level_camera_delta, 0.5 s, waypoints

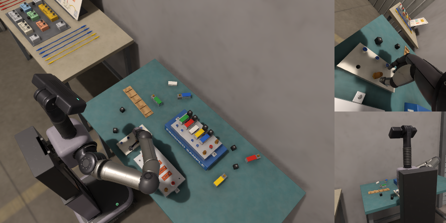R -126 1397 649, 0 100 0, -47 0 88, 17, tips 13 19 105, 12 61 105, 5 37 62, -9 33 56. Base. Camera 2323, 3 86 51, 100 -4 0

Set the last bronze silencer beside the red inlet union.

R499541501501499500499t500500500i499500500m500500500r500500499 B500500500
